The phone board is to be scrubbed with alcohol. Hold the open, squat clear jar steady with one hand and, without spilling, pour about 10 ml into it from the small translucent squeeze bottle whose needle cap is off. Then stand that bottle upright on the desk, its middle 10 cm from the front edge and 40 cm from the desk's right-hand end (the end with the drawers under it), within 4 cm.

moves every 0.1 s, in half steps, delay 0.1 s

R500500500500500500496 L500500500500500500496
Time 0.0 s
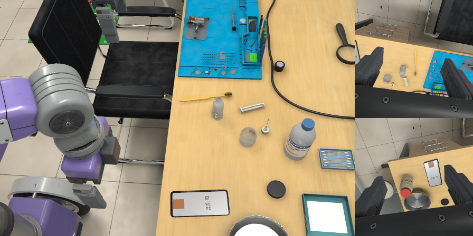C555 R458642315500600500509500600094e390571286 L456634408500600500508500600094e382566399

R506500502506508502500 L510502497500500497500
R517502507513518502500 L522504493500500493500
R528506512521528505500 L538506488499498487496
R536506515528536505496 L550508484500498483500
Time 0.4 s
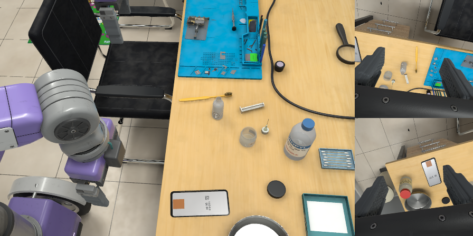C555 R461642317499600509521491597090e393573285 L461634406506600500508500600086e383566398

R539504518533542506500 L554508482500498483496
R539504518533542506496 L553508481499498480500
R541506519530540506500 L553510481499498480496
R541504519530542506496 L553510481500498483500
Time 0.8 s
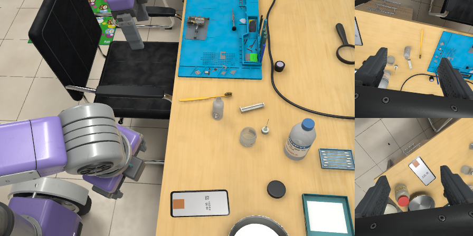C555 R470643321501594533551471581083e398579281 L472636402520598500506499600078e387568397

R541504519533542506500 L553510481498498482495
R542504517533540506495 L551510479499498480500
R543504518531540505500 L549510478501498481500
R542504520531542505500 L549514478501498481500
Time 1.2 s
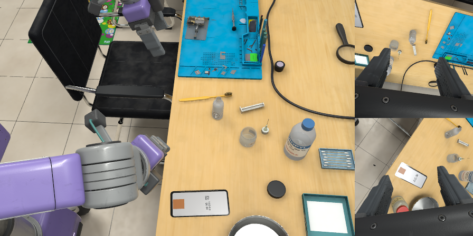C555 R478644324509586551572459556074e401582278 L483638398532595500505499600073e390570396

R543506518533542506500 L552514478499498480500
R542506517533542506500 L550512477498498482500
R542506517530540506500 L550512477498498482500
R542506520530540506500 L548514477499500480500
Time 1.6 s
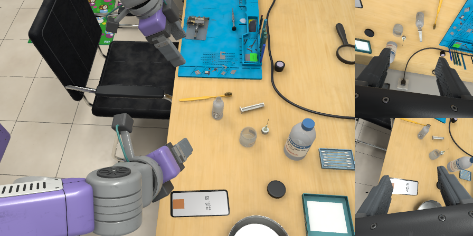C555 R488645328524572565587454519074e402585274 L494641393545590500503499600073e394572394

R542506520531542505500 L546514476501498481500
R542506517531542505500 L547516474500498483500
R542506517531542505500 L547516474499498480500
R542508517531542505500 L546518476499498480500
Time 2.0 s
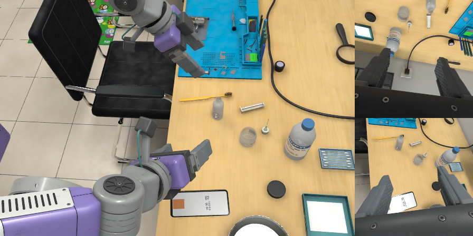C555 R498646333543557570588458480074e404588272 L505645387557582500501499600073e399575391

R540508516533540506500 L543518474500498483500
R541510514533540506500 L543518474500498483500
R540512516531542505500 L544520472499498480500
R537514516530542506500 L543522477499498480500
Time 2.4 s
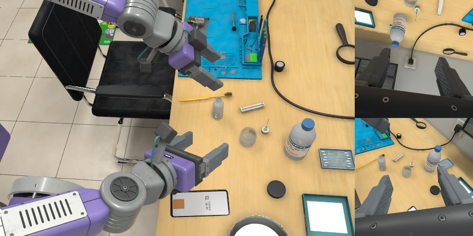C555 R508649337565541564575474440074e408598266 L516650381569572501500499600073e405580384

R534512514530540506500e527602455 L538520478501498481500
R530510509530540506500e525620461 L534516480501498481500
R528504502529538503500e518612478 L526514484500498483500
R522502500525534503500 L518510488498498486500
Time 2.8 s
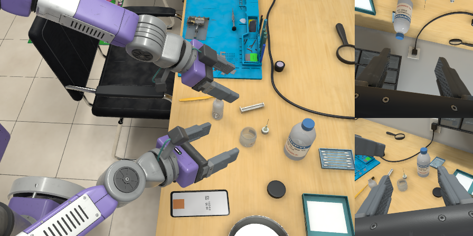C555 R514652339580532550554493416074e413620259 L523653376578562502498499600073e410584376

R512500501516522501500 L509504494499500492500
L504500498501500496500
R500498500501502498500
hold
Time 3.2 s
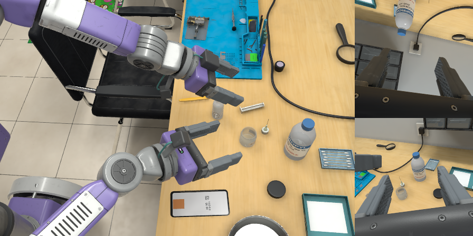C555 R516652339585530544546500411074e414627260 L525654375581559502498500600073e411585374

hold
R500504503 L500504500
R500512503e502512501 L500512500e499512502
R500522500e500524500 L500524500e499524502
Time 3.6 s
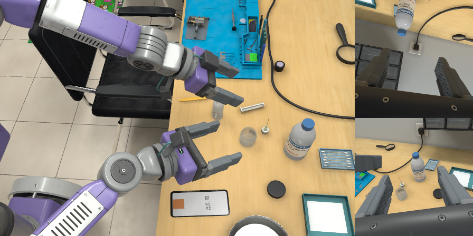C555 R516653339585529543545500411074e414628260 L525655375581559502498500600073e411586373

R500534500e500534500 L499534502e499534502
R500542500e500540500 L500542500e500540500
R500550500e500548500 L500550500e504546498
R500550500e500548500 L500548500e504544498
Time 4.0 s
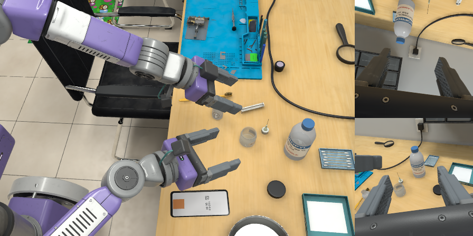C555 R516662339585529543546500411074e414637260 L525665375581559502498500600073e411595373

R500542500e500542500 L500542500e501540498
R500538500e500538500 L500538500e500540500
R500540500e500540500 L500540500e500542500
R500542500e500542500 L500542500e500542500
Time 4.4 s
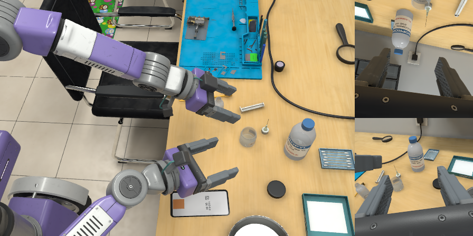C555 R516672339585529543546500411074e414647260 L525674375581559502498500600073e411605373

R500540500e500542500 L500542500e500542500
R500540500e500542500 L500540500e500542500
R500542500e500540500 L500540500e500542500
R500544500e500542500 L500542500e500542500
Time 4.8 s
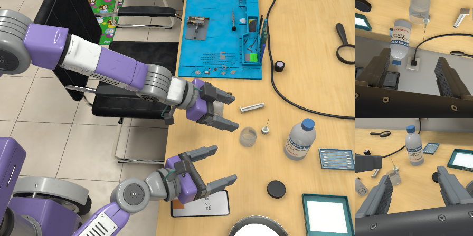C555 R516680339585529543545500411074e414654260 L525682375581559502498500600073e411612373

R500542500e500542500 L500542500e500542500
R500540500e500542500 L500542500e500542500
R500542500e500542500 L500542500e500542500
R500542500e500540500 L500542500e499542502
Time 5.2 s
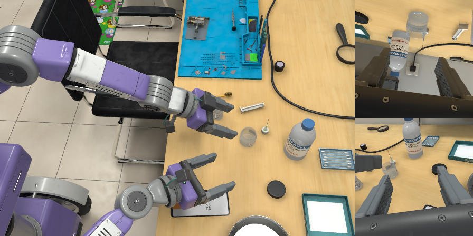C555 R516691339585529543545500411074e414666260 L525693375581559502498500600073e411623373

R500540500e500540500 L500540500e499542502
R500534500e500538500 L500534500e498540503
R500526500e500528500 L500526500e498532503
R500514500e500516500 L500516500e499518502
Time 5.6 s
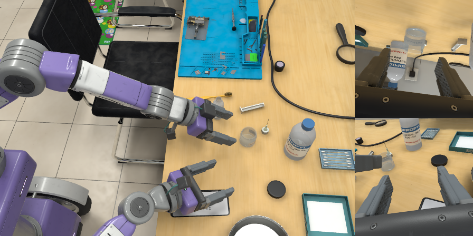C555 R516698339585529543545500411074e414674260 L525701375581559502498500600073e411632374

Le500506500
R500502500
hold
hold
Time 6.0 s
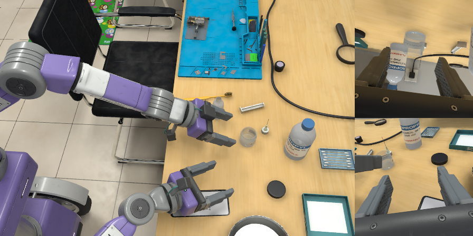C555 R516699339585529544546500411074e414674260 L525701375581559502498500600073e410633374

hold
L514510500
L529522501
L542534500
L549536500500502500496
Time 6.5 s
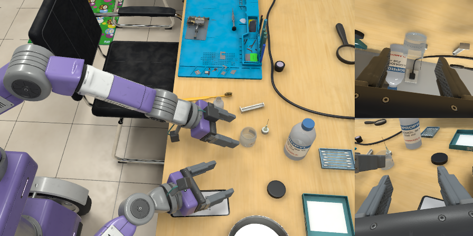C555 R516699339585529543545500411074e414674260 L528704375581559502498500600073e413636375

L546534500
L539528503
L527520499
L516512501500500500496
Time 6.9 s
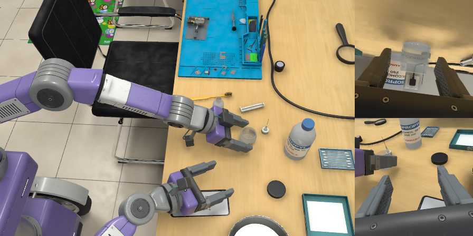C555 R516699339585529543545500411074e414674260 L538711375581559501499500600069e420651377

L507506500
L502502501500500500496
hold
L500500500500500500496
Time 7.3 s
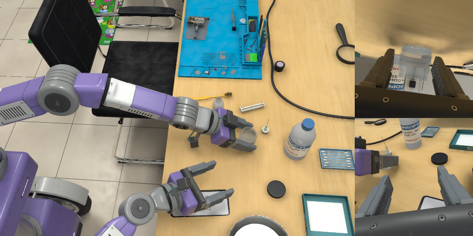C555 R516699339585529543545500411074e414675260 L540713375581559501498500600061e421655378

hold
L500500500500500500496
hold
L500500500500500500496
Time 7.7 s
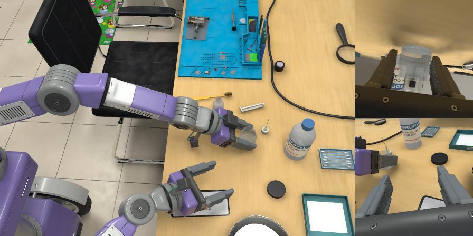C555 R516699339585529543545500411074e414675260 L540713375581559501498500600053e421655378

hold
L500500500500500500496
hold
L500500500500500500496
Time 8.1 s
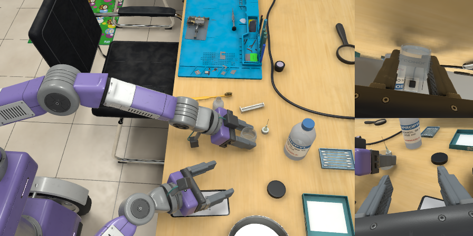C555 R516699339585529543546500411074e414675260 L540712375581559501498500600045e421655378

hold
L500500500500500500496
L492500494500500500505
L482498487
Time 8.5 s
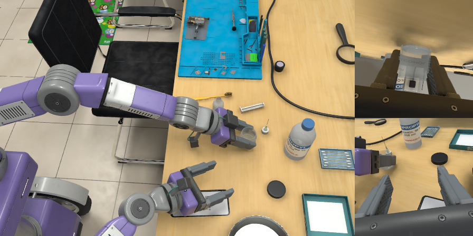C555 R516699339585529543545500411074e414675260 L540712375581559501498500600044e421654377

L471498482
L463500479
L467500482
L476500486500500500521
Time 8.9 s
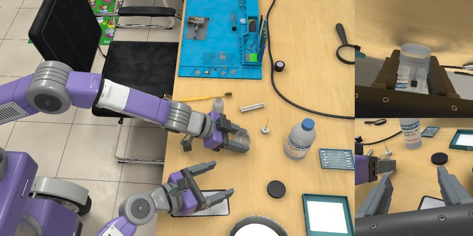C555 R516699339585529544546500411074e414675260 L533712371581559501499500600044e418645371

L486502492
hold
hold
hold
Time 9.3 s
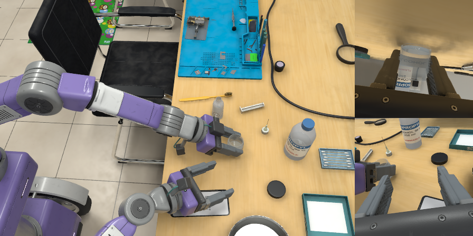C555 R516699339585529543545500411074e414675260 L530712370581559501499500600044e417643370

hold
hold
hold
L480486501
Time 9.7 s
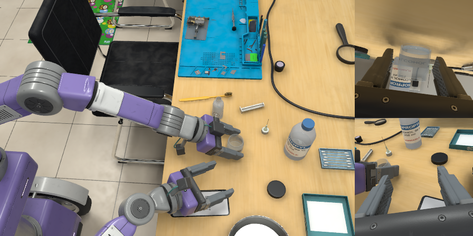C555 R516699339585529543546500411074e414675260 L530713370581559501499500600065e417643370

R500500503 L459472503501498498500
R497500515 L442460510
R495504531500502500500 L432460521
R494506547 L429464536498498499500
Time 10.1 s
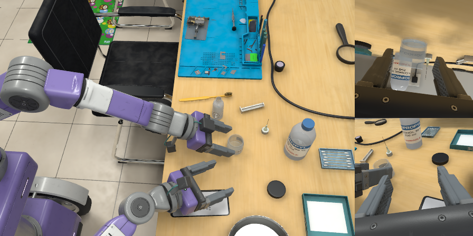C555 R516699340585529544546500411074e414675261 L522707371581558502498500600065e411634366

R493506556500502500500 L431470547
R494506561501504498500 L442482562501498498500
R495508560 L454492573
R495508553500502500500 L471502573
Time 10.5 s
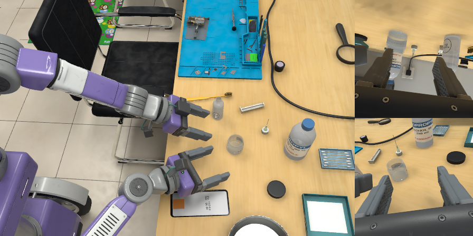C555 R514701354586529542543500410074e417678273 L506701383582557503496500600065e400620373

R495504543500504500500 L488504562498498499500
R496504534 L500506549500498497500
R498504520501502498500 L506504533
R498502510 L505504518
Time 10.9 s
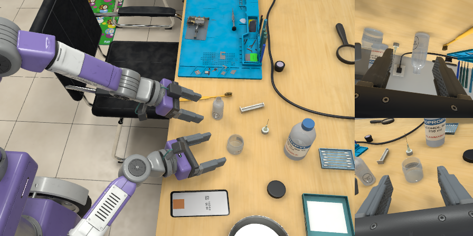C555 R514702362587529540542500409074e418679279 L504701395583556504495500600065e399620380

hold
R500498500
hold
R503502502 L503502500
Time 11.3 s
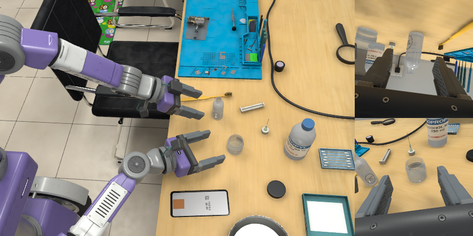C555 R513702363587528540541500409074e418680280 L504702397583556504496500600065e400621382

R514510505 L514508500
R526520511 L529518503
R541528519 L543528505
R550530523500500500496 L548532504500500500496
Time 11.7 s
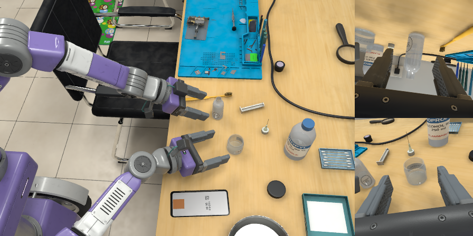C555 R519706366587528540541500409074e418682287 L511705398583556504495500600065e404626383

R548526522 L545530502
R541518519 L538524502
R530510513 L526516501
R519504508500502500496 L516512501500500500496
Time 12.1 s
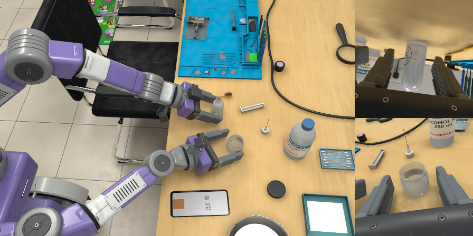C555 R528710370587528540542500409070e415685305 L519711398583556504495500600061e410634385

R508500503
R502498501500500500496 L503502500500500500496
hold
R502500501498500499496 L500500500500500500496
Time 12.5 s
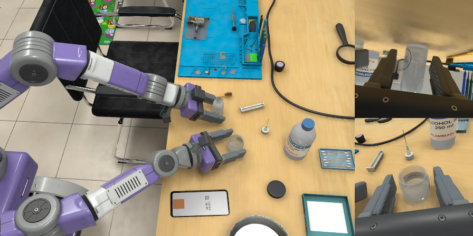C555 R529710370587528540541501409062e414685309 L520712398583556504495500600054e411636385

hold
R500500500500500500496 L500498500500500500496
hold
R500500500500500500496 L500500500500500500496
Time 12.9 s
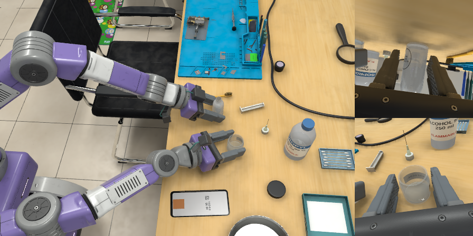C555 R529710370588528539541500409054e414685310 L520711398583556504495500600046e411636385

R500500500
R500500500500500500496 L500500500500500500496
hold
R500500500500500500496 L500500500500500500496
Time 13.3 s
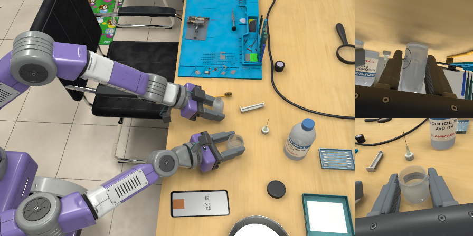C555 R530710370588528539541500409046e414685310 L520711398583556504495500600038e411636385

hold
R500500500500500500496 L500500500500500500496
L500498500
R500500500500500500496 L500492500500500500496
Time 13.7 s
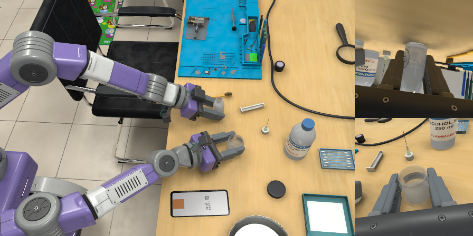C555 R530710370588528539541500409043e414685310 L520711398583556504495500600033e411635385

L499484502503502500500
L499478502510508500496
L500474500519516501500
L503472500524520500500
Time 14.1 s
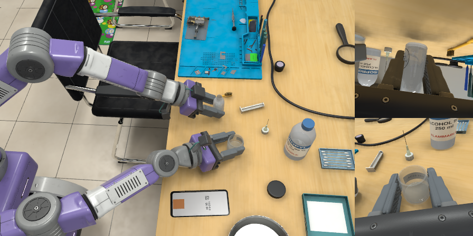C555 R530710370588528539541500409043e414685310 L520708398583556503500495600032e410634386

L504472498526522501500
L506474495529524501500
L508476496529524501500
L512478494529524501500
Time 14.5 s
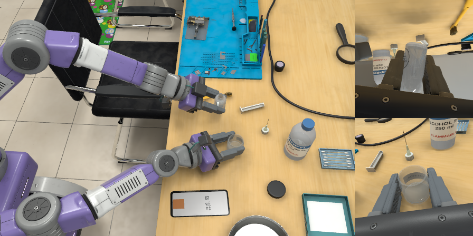C555 R529710370588528539541500409043e414685310 L521701397583556500519471594032e407633394

L515478493527524499500
L517482490527524499500
L518484488529526501500
L519488487529524501500
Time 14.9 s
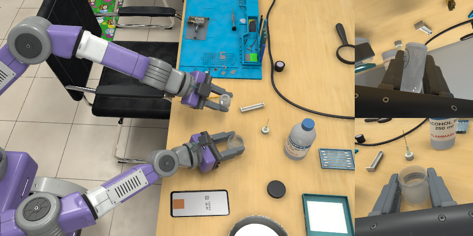C555 R530710370588528539541500409043e414685310 L524697396583556498534454582032e406636401

L521492488527524499500
L521494483527524499500
L520498485527524499500
L523502482529524501500
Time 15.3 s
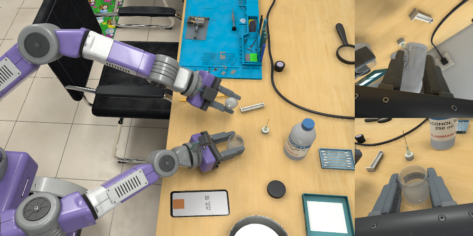C555 R529710370588528539541500409043e414685310 L529696392582558494549437560032e409645406

L523504484529524501500
L521506483529524501500
L520508485529524501500
L519508484529524501500
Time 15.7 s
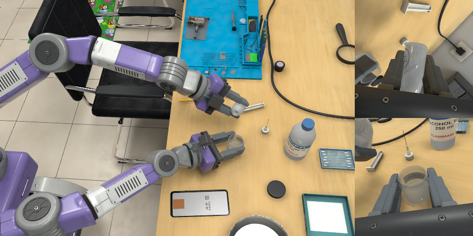C555 R529710370588528539541500409043e414685310 L534697389580560493558427538032e413651404

L519510484527524499505
L517512483528524498500
L516516484530524499500
L515516486529524501500
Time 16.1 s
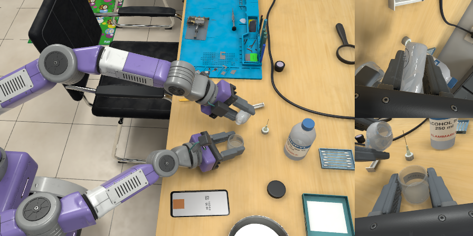C555 R530710370588528539541500409043e414685310 L538700385578562491562422506032e418659399

L513516485529524501500
L509516487529524501500
L507514490526522501500
L506510492522520500500
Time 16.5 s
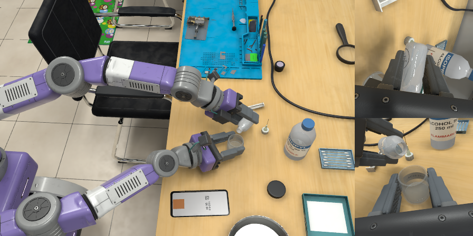C555 R530710370588528539541500409043e414685310 L540703383576564491562424481032e420664395

L503508495517514500500
hold
L500500500503502500500
hold
